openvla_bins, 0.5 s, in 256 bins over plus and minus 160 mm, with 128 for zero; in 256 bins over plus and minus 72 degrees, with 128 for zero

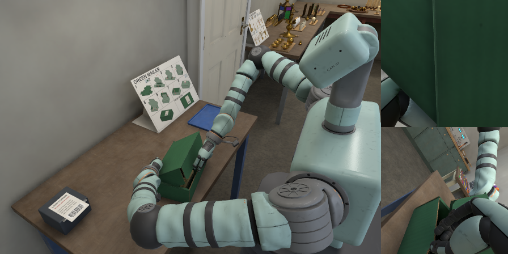R 36 159 992, -29 80 53, -56 31 -77, 9, tips 12 28 104, 18 50 106, 4 50 105. L -163 168 1032, -47 22 86, -56 68 -48, 12, tips 13 -29 103, 17 -52 104, 4 -55 104. Base. Camera 804, 0 -81 -58

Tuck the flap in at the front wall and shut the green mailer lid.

129 128 128 130 125 132 31 128 128 128 128 128 128 128 128 128 127 124 125 135 116 144 59 128 129 128 128 126 129 128 127 129 128 128 128
